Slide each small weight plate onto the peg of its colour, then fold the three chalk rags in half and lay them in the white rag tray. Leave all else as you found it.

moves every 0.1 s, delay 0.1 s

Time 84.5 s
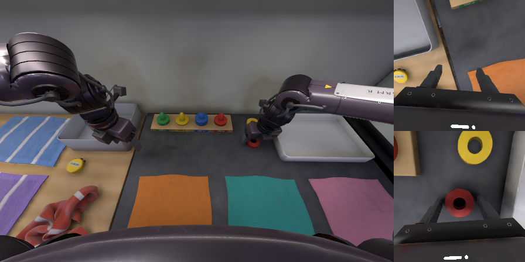C552 R559631337498598517600500509075e615538281 L444602314503600509594500466073e382522266 E500552

R500499499500500500476
hold
hold
hold
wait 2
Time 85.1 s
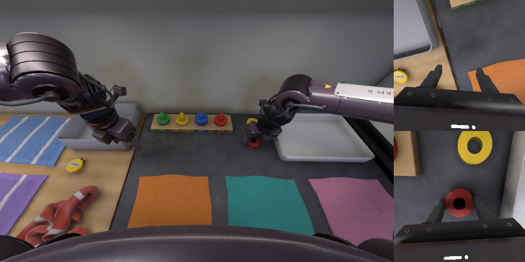C552 R559631337498599517600500509059e615538281 L444602314503600509594500466073e382522266 E500552

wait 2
R499492500
R498483501
R497473501
R497467501e496485499
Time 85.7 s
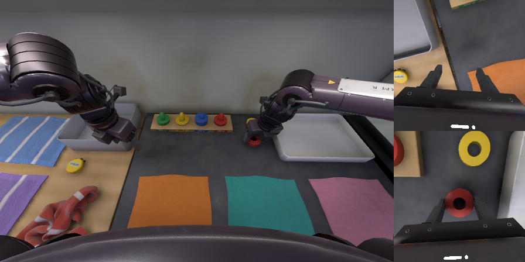C552 R559627337498599517600500509059e615537281 L444602314503600509594500466073e382522266 E500552

R495465503
R492468505
R487474509e485481509
R482481513500499500500e480480513
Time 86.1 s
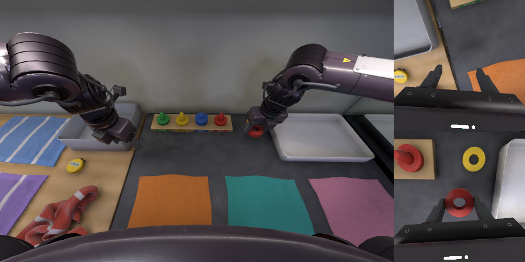C552 R556613339498599517600500509059e613531281 L444602314503600509594500466073e382522266 E500552

R477489517e476487519
R474495520e473493523
R472497522501499500500e471495524
R471498522e469497523
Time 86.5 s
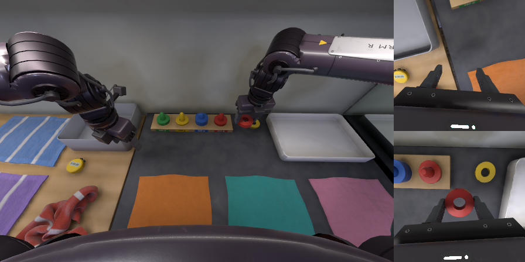C552 R546609347498599517599500510059e603525288 L444602314503600509594500466073e382522266 E500552

R470499522
R471500521500499500500
R476502518
R481505514
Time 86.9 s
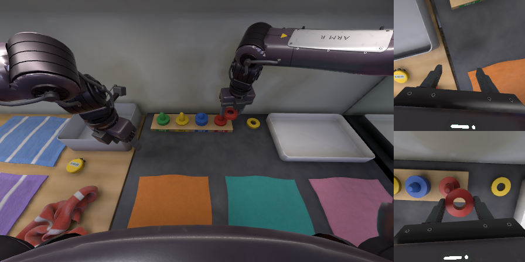C552 R533609357498599517599500512059e590524297 L444602314503600509594500466073e382522265 E500552

R487505510
R491503506
R496500503
R499499500
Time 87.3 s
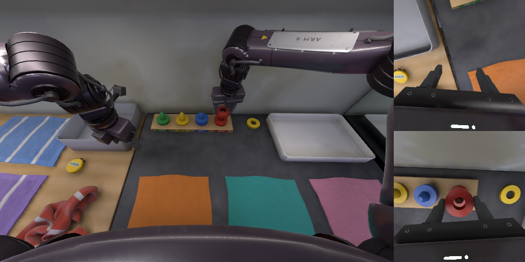C552 R527612362498599517599500512059e582526301 L444602314503600509594500466073e382522265 E500552

hold
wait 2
R501500498
R502502498
R502503499501500501500
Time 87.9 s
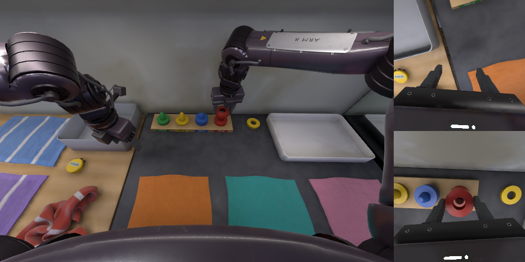C552 R527612362498599517599500512059e582526302 L444602314503600509594500466073e382522265 E500552

R501503499
R501504498
R501504498500501500500
R501504499
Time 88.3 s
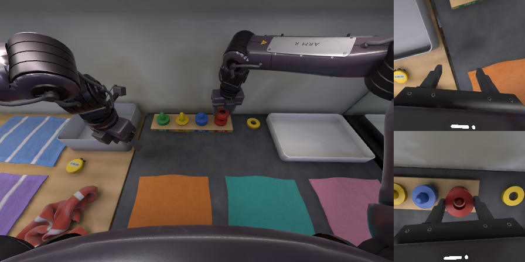C552 R527615362498598518599500512059e583528302 L444602314503600509594500466073e382522265 E500552

R501504499
R501504499
R501504499e496500502
R501504499
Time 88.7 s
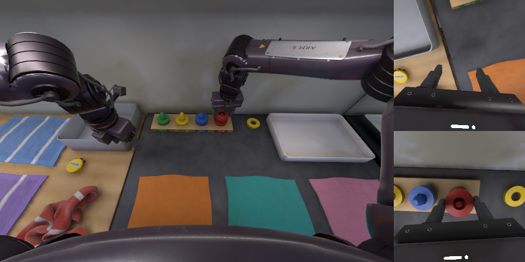C552 R527617362498598517599500511059e583529302 L444602314503600509594500466073e382522265 E500552

R501504499
R501504499
R501504499
R501504499
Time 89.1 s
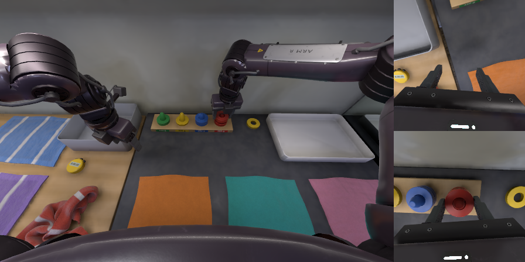C552 R527620362498598518599500511059e582529303 L444602314503600509594500466073e382522265 E500552

R501504499
R501504499
R501504499
R501498499
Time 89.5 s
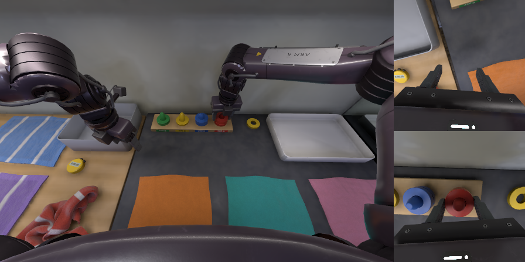C552 R527622362498598518599500511059e582531303 L444602314503600509594500466073e382522266 E500552

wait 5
R501498499500500500513
R501499499
hold
hold
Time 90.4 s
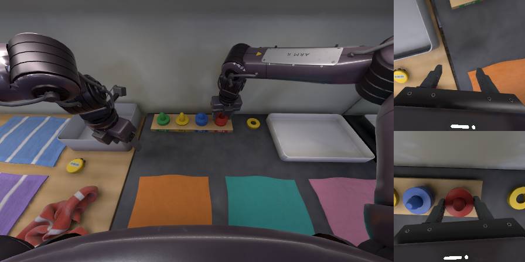C552 R527622362498598517599500511059e582531303 L444602314503600509594500466073e382522266 E500552

hold
hold
hold
hold
R501493498
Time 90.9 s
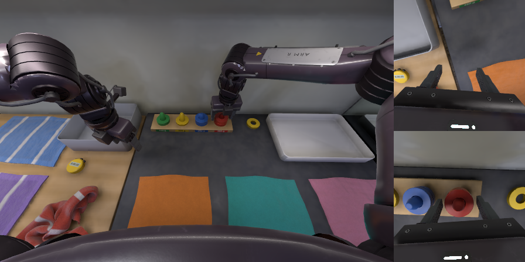C552 R527622362498598517599500511072e582531303 L444602314503600509594500466073e382522266 E500552

R501485498
R501477499
R503473499
R511476499
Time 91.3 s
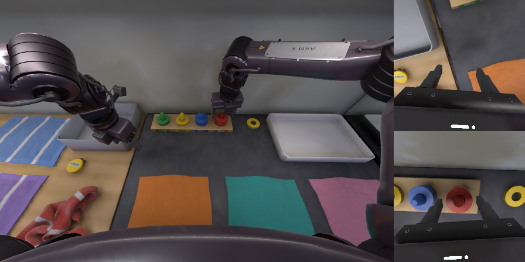C552 R527616362498598517599500511072e583528302 L444602314503600509594500466073e382522266 E500552

R520482499
R528491499500501500500e515495491
R534497499500502500500e518498490
R536499499e519501490
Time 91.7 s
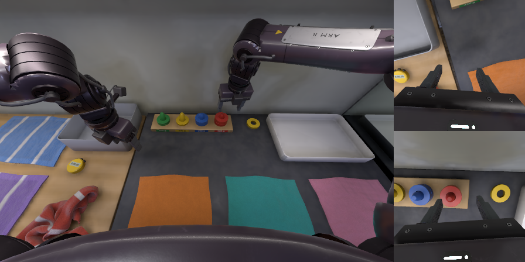C552 R535608362498598518599500510072e588525298 L444602314503600509594500466073e382522266 E500552

R537499500500501500500e518502490
R536500500500502500500e517503490
R536501499e516503490
R535501499500501499500
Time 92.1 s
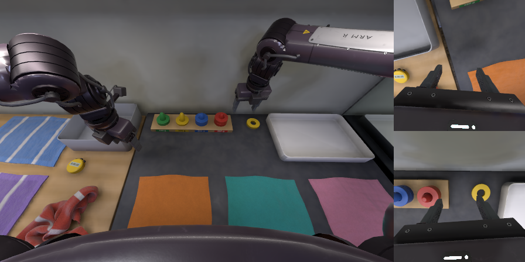C552 R551608362498598518600501508072e597525293 L444602314503600509594500466073e382522266 E500552

R532503499
R524510500500501500500
R515519499
R507523499
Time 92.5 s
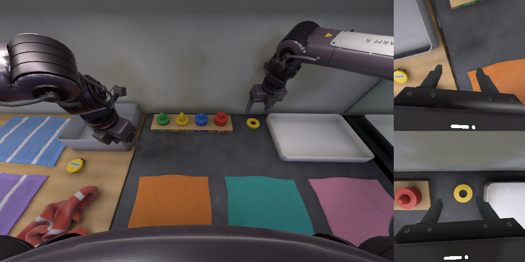C552 R564611363499598517600500507072e604527289 L444602314503600509594500466073e382522266 E500552

R502522499
R500517499
R500512499
R500506499
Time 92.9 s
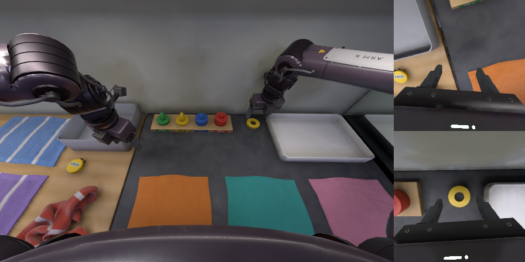C552 R566621363499598517600500506072e605532289 L444602314503600509594500466073e382522266 E500552

hold
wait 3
R499499499
hold
hold
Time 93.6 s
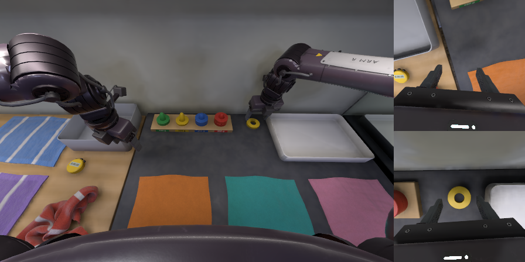C552 R566622363499598517600500506072e605533290 L444602314503600509594500466073e382522266 E500552

hold
R500502499
R500506499
R500511499e496502504
R500514499
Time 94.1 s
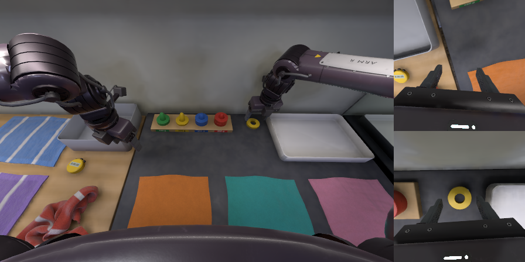C552 R566624363499598517600500506072e605533290 L444602314503600509594500466073e382522266 E500552

R500513499
R500512499
R500508499
R500506499
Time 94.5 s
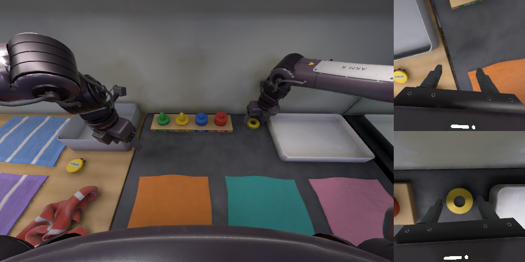C552 R566630363499598517600500506072e604535291 L444602314503600509594500466073e382522266 E500552

hold
hold
hold
R500499499500501500479
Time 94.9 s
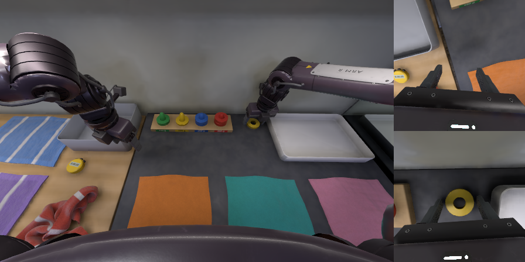C552 R566631363499598517600500506072e604536292 L444602314503600509594500466073e382522266 E500552

hold
hold
hold
hold
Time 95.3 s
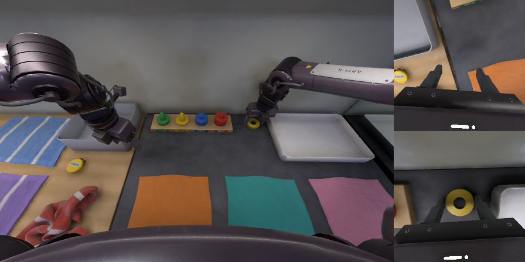C552 R566631363499599517600500505059e604536292 L444602314503600509594500466073e382522266 E500552

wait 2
R500499499501500500493
hold
R500499499500500500500
hold
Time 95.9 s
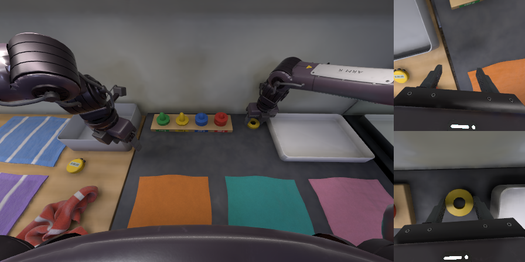C552 R566631363499598518600500505058e604536292 L444602314503600509594500466073e382522266 E500552

hold
R500491498
R500482497
R500472496
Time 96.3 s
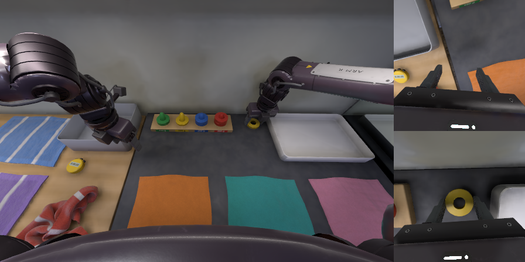C552 R566630363499598517600500505058e604535291 L444602314503600509594500466073e382522265 E500552

R499466495
R498463496e498483495
R495464496e496484497
R489470496500499500500e493486500
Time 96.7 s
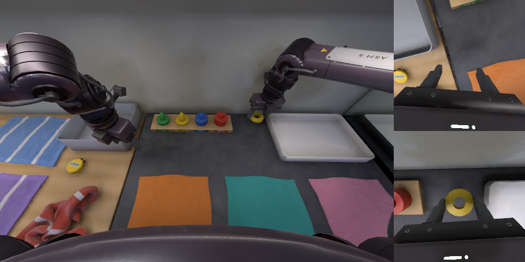C552 R565617361499598518600500505058e605530288 L444602314503600509594500466073e382522266 E500552

R482478496
R473487497500498499500
R466493497500497500500
R461497497500497500500
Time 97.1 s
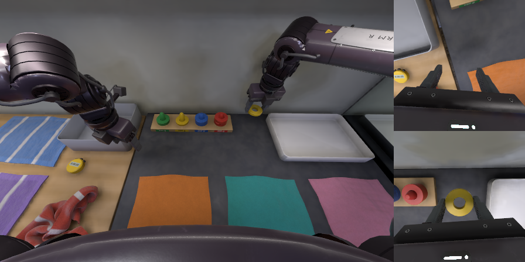C552 R558607360499598518600500507058e602525289 L444602314503600509594500466073e382522266 E500552

R460499497500497500500
R461499498e475497515
R461498498500498501500e474496514
R461499498500497500500
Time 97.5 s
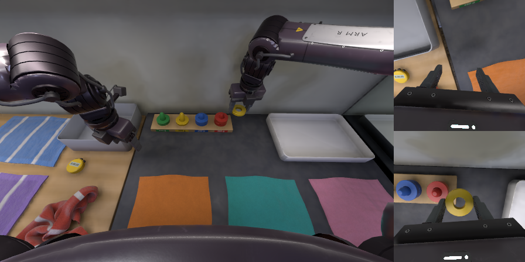C552 R540606359499598517599499511058e592524295 L444602314503600509594500466073e382522266 E500552

R461500499500497500500
R461500500500497501500
R461500501500496501500
R462501502500496500500e467501510
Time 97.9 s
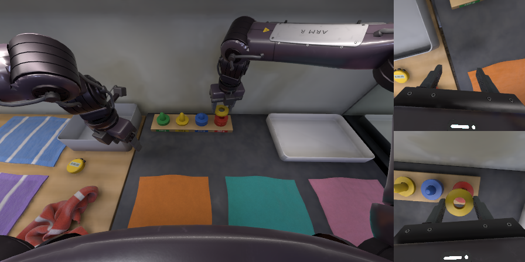C552 R523607359497599517599500516058e581524301 L444603314503600509594500466073e382522266 E500552

R462502503501497500500e464501509
R462502503501497500500e463503508
R462501503500497500500e464505506
R462502503500497500500e462507505
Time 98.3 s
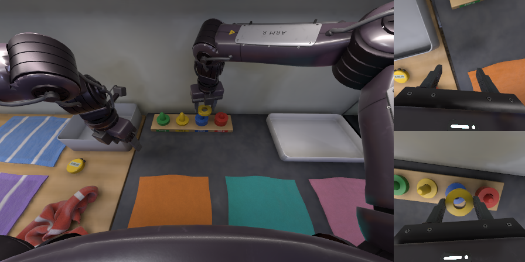C552 R505608361497599517598500521058e566524305 L444602314503600509594500466073e382522265 E500552

R463503503501497501500e462506503
R469504502501498501500e467508502
R475505500e472509501
R482505499500499500500
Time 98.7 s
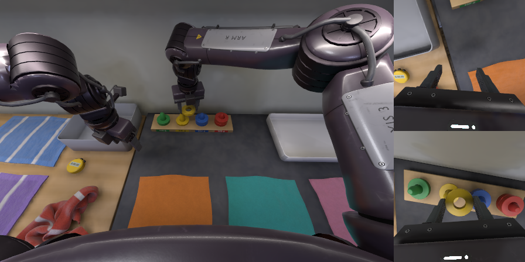C552 R489610363496599517597500525058e550527306 L444602314503600509594500466073e383522266 E500552

R488503499
R495501499
hold
hold
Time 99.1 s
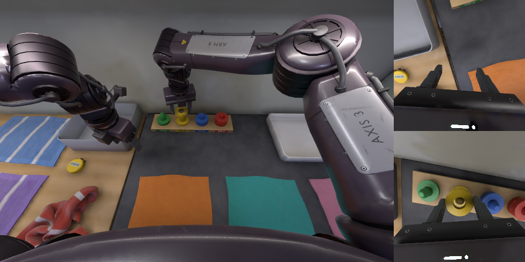C552 R483612363496599516597500526058e544529306 L444602314503600509594500466073e383522266 E500552

hold
R501499498
hold
hold
R501501499
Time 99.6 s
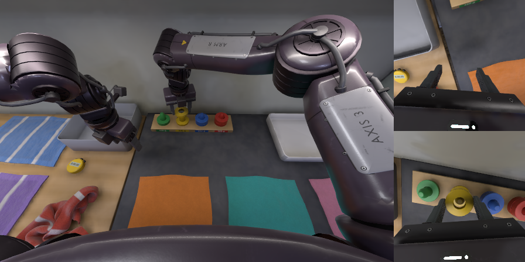C552 R483612363496599516597500526058e544529306 L444602314503600509594500466073e383522266 E500552

R502503499
R502504498501501501500
R502504498
R501504498
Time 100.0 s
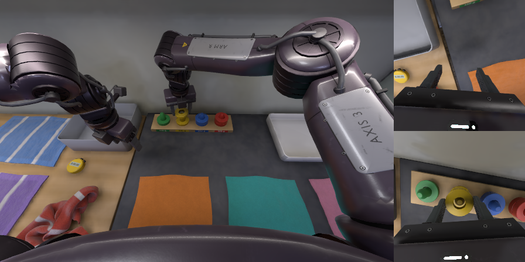C552 R483614363496598517597500525058e545530306 L444602314503600509594500466073e383522266 E500552

R501504499
R501504499
R501504499
R501504498
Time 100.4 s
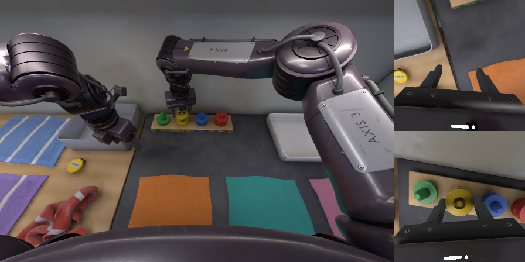C552 R483616363495598517597500525058e545531307 L444602314503600509594500466073e383522266 E500552

R501504498
R501504499
R501504499
R501504498
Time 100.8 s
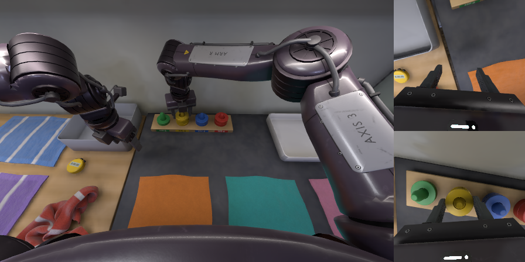C552 R483619363495598517597500525058e545533307 L444602314503600509594500466073e383522266 E500552

R501505498
R501505499
R501504499
R501504499
